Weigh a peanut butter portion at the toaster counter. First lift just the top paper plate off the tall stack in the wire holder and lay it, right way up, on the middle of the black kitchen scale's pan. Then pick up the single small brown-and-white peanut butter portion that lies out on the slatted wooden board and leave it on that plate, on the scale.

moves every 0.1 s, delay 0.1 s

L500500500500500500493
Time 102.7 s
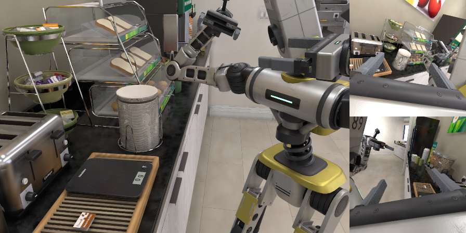C523 R533528490480507402409462516110e501580561 L551529406430507571569482570110e618589350

L496503506501500497500
L489509515503499493485
L480516527506498487500
L472522537508497482486
L467525542509496480500
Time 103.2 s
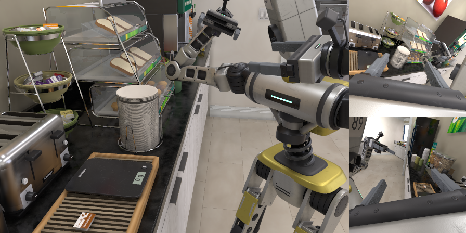C523 R533528490480507402409462516110e501580561 L545534414430512570564467569075e616587350

L467527544510496479486
L467527545510495479500
L467526544510494479489
L467526544510493479500
L467527544510493479489
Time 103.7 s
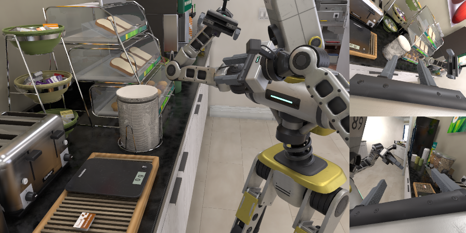C523 R533528490480507402409462516110e501580561 L527548438432527568539434565049e599578353

L467527544509492479500
L467526544509491479491
L466526544509490479500
L466527544509490480492
L467527544509489480500
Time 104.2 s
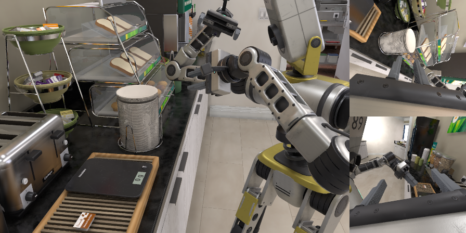C523 R533528490480507402409462516110e501580561 L508562462435542564499416555021e574572367

L467526544509489480494
L467525543507489482500
L469525540506490485500
L474520531504493491500
L480513521502497496500
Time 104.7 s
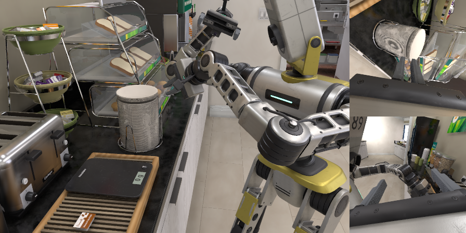C523 R532528490480507402409462516110e501580561 L491576485440554559463416540015e556572390

L488507511
L495503504
hold
L500500500
hold
L495503505
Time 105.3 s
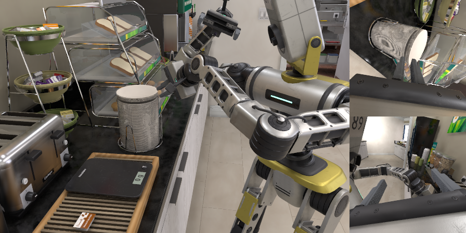C523 R533528490480507402409462516110e501580561 L487579489440555558461416538015e553573397

L487507511
L482510515
L482511515
L486507513
L490503510
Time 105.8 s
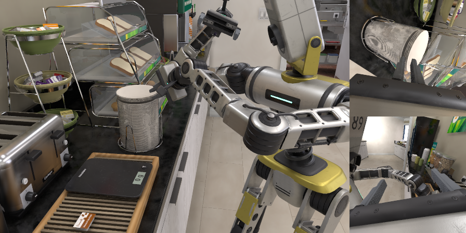C523 R532528490480507402409462516110e501580561 L479583495440555558461416538015e551574405

L492500507
L494500506
L496499504
L497498503
L498496502
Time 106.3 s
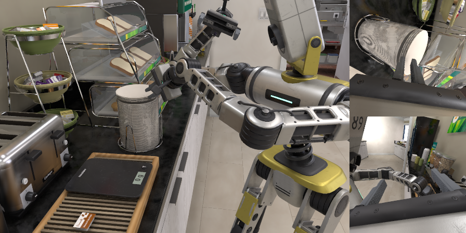C523 R533528490480507402409462516110e501580561 L476583499440555558461416538015e550574410

L498495502501500501500
L498494502
L497494503501500501500e501490500
L496495504501500501500e500486502
L496496504501500502500e501486500
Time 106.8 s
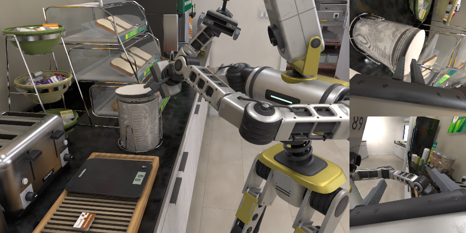C523 R532528490480507402409462516110e501580561 L474581500439553559462415537015e550572412

L497497504502500502500e500489501
L497499502e501491500
hold
hold
L500500500500500500485
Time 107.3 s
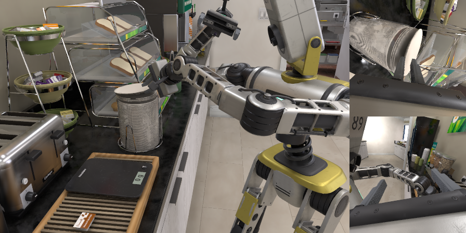C523 R533528490480507402409462516110e501580561 L473580501438551560464414535015e550566412

hold
hold
L501495500
L501488499
L501484499e502486500
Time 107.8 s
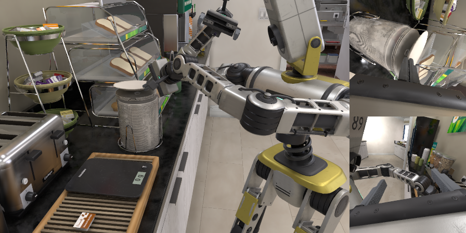C523 R532528490480507402409462516110e501580561 L473578501438551560464414535000e550566412

L501483499499500499500e503484501
L501487499e502489502
Le501496501
L500499500
hold
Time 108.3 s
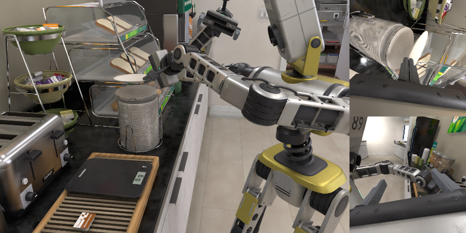C523 R532528490480507402409462516110e501580561 L474572501439552559463415536000e551560413

hold
L499501492500498500500
L496502479501495500500
L494503463501492499500
L492504448501489498500
L490507441500487498500
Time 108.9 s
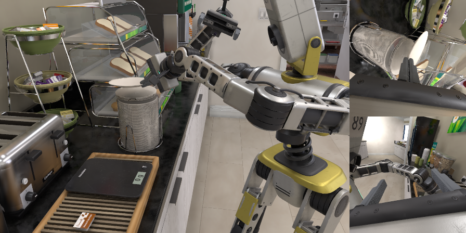C523 R532528490480507402409462516110e501580561 L472573489434552554459415532000e552560406

L490512442500487498500
L492518446501488499500
L492525450501489499500
L493533454501490499500
L493540458501490499500
